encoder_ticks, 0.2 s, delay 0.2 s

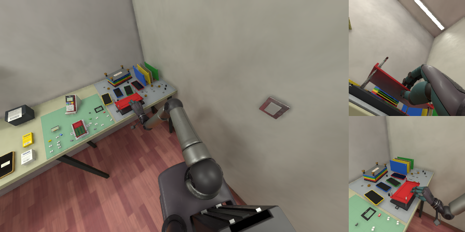R joints -3 91 30 69 -28 -84 -20, 734 283 915, 91 35 -21, 19 9 98, 1, tips 16 37 125, 24 53 125, 7 54 125, -10 43 56, -22 42 51. Torso joints 721. Base. Camera 15 133 1598, 58 -17 -80, -28 -96 0
2016,3078,2391,2828,1731,1091,1817,1,16,37,125,24,53,125,7,54,125,-10,43,56,-22,42,51,721,0,0,2048

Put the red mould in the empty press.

2033,3024,2398,2901,1800,1222,1791,0,16,47,122,24,52,125,5,49,123,-11,43,56,-21,41,51,721,0,0,2048
